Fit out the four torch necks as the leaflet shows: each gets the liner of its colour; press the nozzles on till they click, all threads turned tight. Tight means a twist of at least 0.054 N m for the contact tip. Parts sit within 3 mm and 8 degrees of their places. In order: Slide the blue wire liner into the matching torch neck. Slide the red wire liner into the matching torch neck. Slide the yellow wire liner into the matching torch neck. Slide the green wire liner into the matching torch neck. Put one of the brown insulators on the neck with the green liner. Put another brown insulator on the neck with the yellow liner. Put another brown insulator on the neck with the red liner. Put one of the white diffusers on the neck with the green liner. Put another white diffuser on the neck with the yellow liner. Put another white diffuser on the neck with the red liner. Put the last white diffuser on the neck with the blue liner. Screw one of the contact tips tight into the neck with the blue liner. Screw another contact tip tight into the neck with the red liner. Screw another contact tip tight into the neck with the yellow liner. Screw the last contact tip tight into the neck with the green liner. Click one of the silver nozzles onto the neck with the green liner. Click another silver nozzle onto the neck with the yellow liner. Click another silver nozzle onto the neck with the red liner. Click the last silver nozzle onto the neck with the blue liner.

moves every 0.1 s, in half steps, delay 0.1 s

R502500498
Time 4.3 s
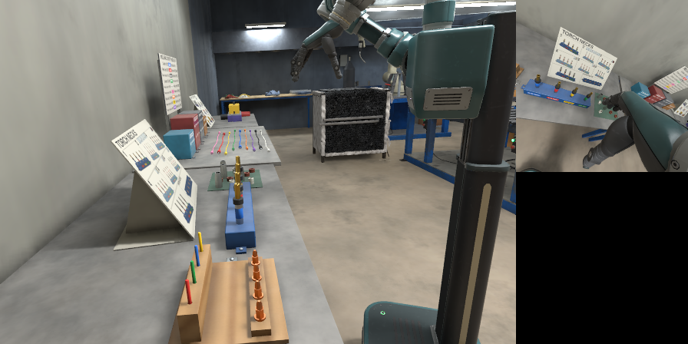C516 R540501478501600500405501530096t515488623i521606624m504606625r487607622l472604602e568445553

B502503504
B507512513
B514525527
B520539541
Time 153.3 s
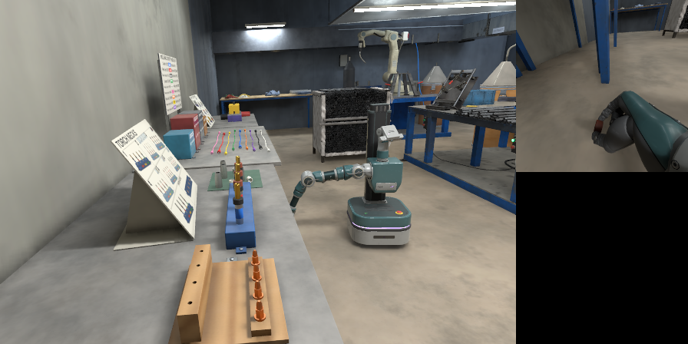C516 R500777817434575509502490599011t515527624i515563626m506544568r490541560l478540554e573675783

R439476371499498496500
R447472368499498496500
R454470365499498496500
R460470361499500496500t501506499i501494498
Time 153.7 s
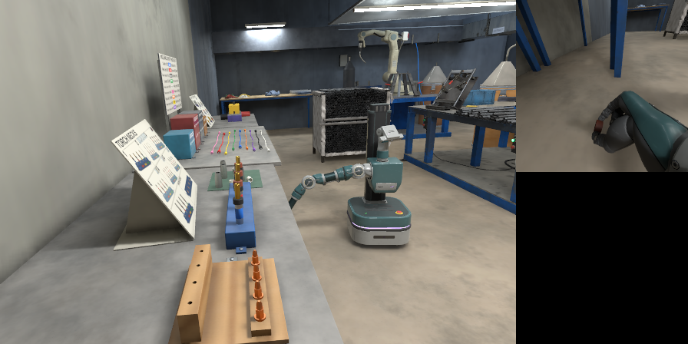C516 R488772791436577509502490599011t515527624i515563626m506544568r490541560l478540554e573679778

R466468362499498494500r500501500
R474468361499490494500t501507499i501493498m500500499r500501499l500501499
R480464362499482494500t501508498m500500498
R488464361499476494500r500501499
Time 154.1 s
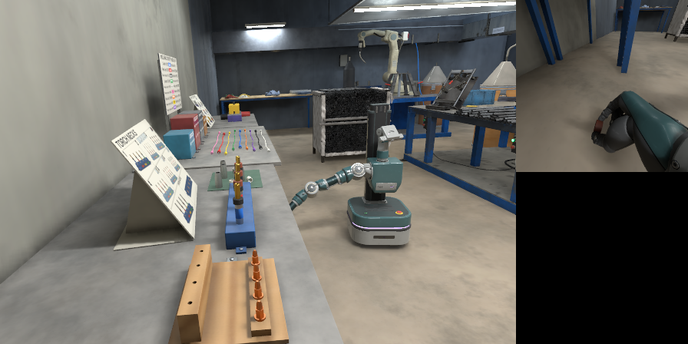C516 R482767764441580506498491600011t516527625i515562625m506544567r490541560l478541554e577689765

R496462362499472494500
R502462363501468494500
R508460366501466494500
R519462373501466494500
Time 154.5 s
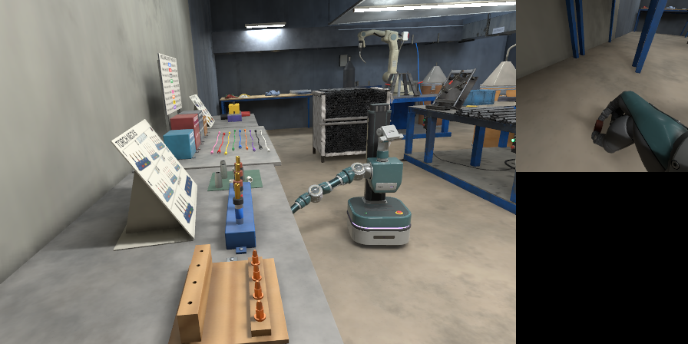C516 R482760736446584496479491597011t516527624i515562626m506544566r490542559l478541554e581691750

R528462383501468494500t500507499r500500499l501500499
R544462387501464492500
R558462383501460492500t500506499i501494498
R570458388503456492500t500505499i501495499r500500501l500500501
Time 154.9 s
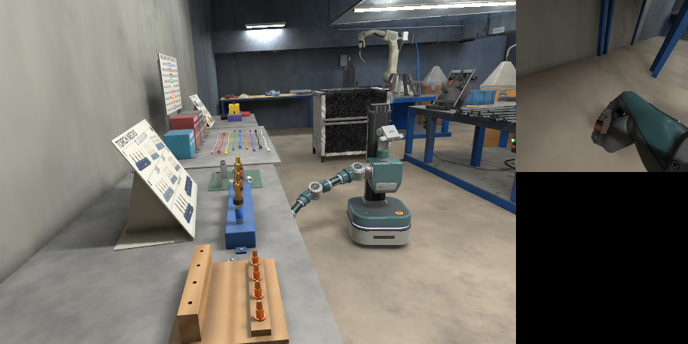C516 R489753711453587485456492589011t516527625i515562626m506544566r490542558l479541553e580684747

R577458389503456490500t500506499
R584458398505454491500t500507498i501494498
R591458405505454491500i501493498r500500499
R596460416505454493500l500500499e492474515
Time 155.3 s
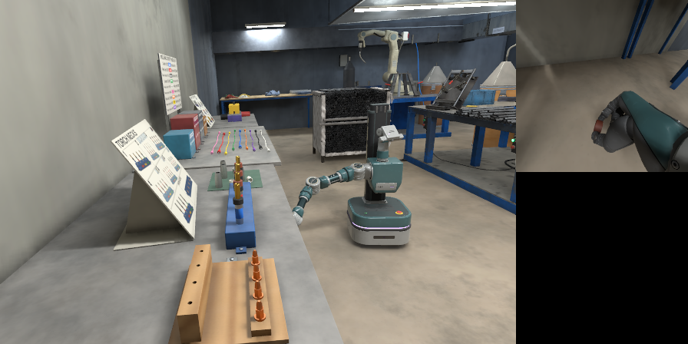C516 R505745689465590475430493571011t516527624i516562625m506544566r490542559l478541554e577676751

R599460423505454493500e494472513
R600462433507454493500
R603462441509454493500
R606464448509454495500
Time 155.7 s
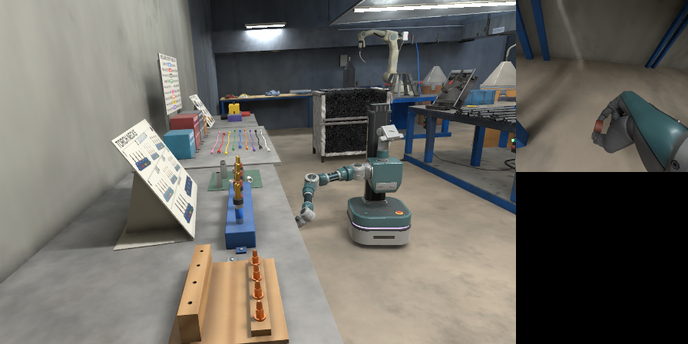C516 R525738674479593470411494546011t516527624i516562625m506544566r490542558l478541553e575671754

R607462452509454495500
R606464460509454495500
R608464464508452497500
R611464473508454497500t500506499
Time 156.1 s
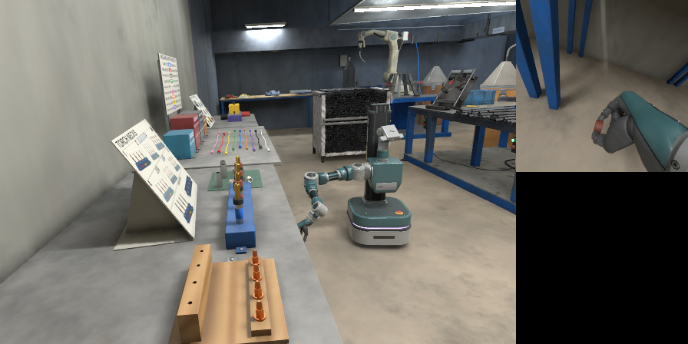C516 R547731664491595472401495515011t516527624i516562625m506544566r490542558l478541553e575669756

R612464477510454499500i500494498
R611464483510454499500
R611466487510454499500t501508498i501493498
R610466493508454499500
